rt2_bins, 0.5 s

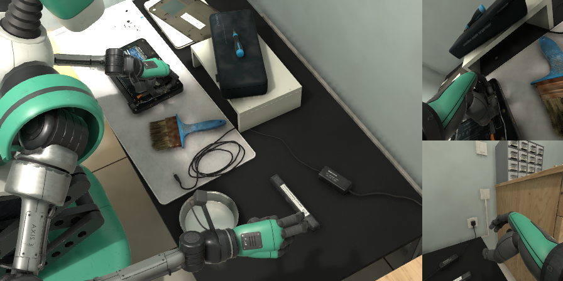R 515 -442 258, 77 27 -58, 59 -66 47, 50, tips 15 15 124, 24 79 125, 6 79 125, -10 41 66, -22 39 59. L 516 225 20, 11 1 -99, -99 -8 -11, 2, tips 18 -35 107, 18 -60 108, 6 -44 74, -10 -40 66, -22 -39 60. Camera 126 -988 1412, 24 56 -79, 88 -47 -6

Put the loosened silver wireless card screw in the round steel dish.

0 128 128 128 128 128 128 123 128 128 128 128 128 128 128 128 128 128 128 128 128 128 128 129 128 126 128 128 128 249 128 128 128 128 128 128 128 128 128 128 128 128 128 128 128
